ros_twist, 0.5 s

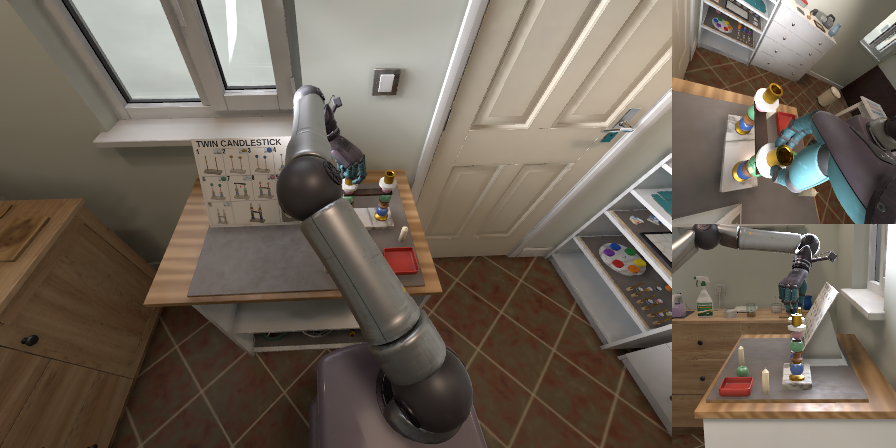R 610 65 228, 0 0 -100, -52 -86 0, 26, tips 15 26 124, 24 67 126, 6 67 126, -10 40 66, -22 39 60. Base. Head -4 52. Camera 18 150 753, 62 -5 -78, -7 -100 0

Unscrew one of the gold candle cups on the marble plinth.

twist: {linear: {x: 0.000, y: 0.000, z: -0.001}, angular: {x: 0.00, y: 0.00, z: 0.00}}
gripper: {position: 0.008}
thumb: {thumb_x: 0.005, thumb_y: 0.041, thumb_z: -0.012}
index: {index_x: -0.003, index_y: -0.029, index_z: -0.005}
middle: {middle_x: 0.000, middle_y: -0.021, middle_z: -0.007}
ring: {ring_x: 0.000, ring_y: 0.000, ring_z: -0.014}
little: {little_x: 0.001, little_y: 0.001, little_z: -0.008}
cmd_vel: {linear: {x: 0.000, y: 0.000}, angular: {z: 0.000}}
head: {pan: 0.00, tilt: 0.00}
